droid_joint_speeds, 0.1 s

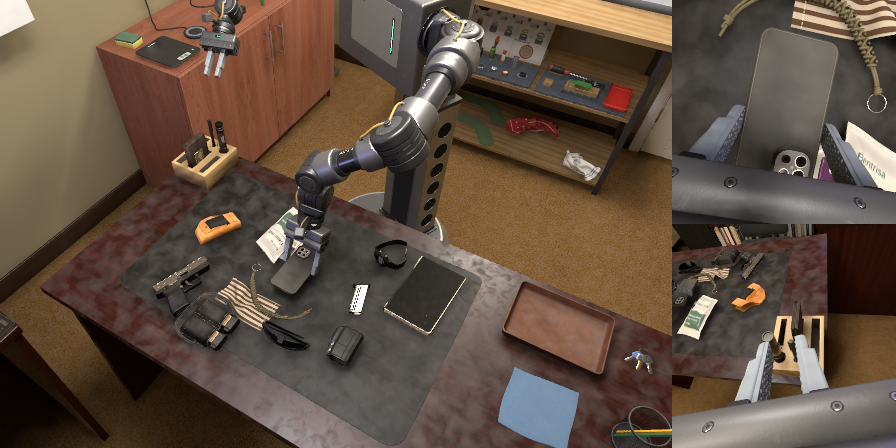R joints 89 78 -100 129 -26 -12 -90, 513 -303 1031, 63 53 -57, 64 -77 0, 24. L joints 87 31 -124 91 -52 -27 -8, 594 311 795, 36 16 -92, 40 -92 0, 79. Torso joints 753. Base. Camera 1009 1060 1890, -39 -55 -74, -82 57 1

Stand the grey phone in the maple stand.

[0.00, -0.02, 0.00, -0.01, -0.01, 0.00, 0.01, 0.78, 0.19, 0.06, 0.10, 0.15, -0.23, 0.10, 0.09, 0.37, 0.000, 0.000, 0.000, 0.00]
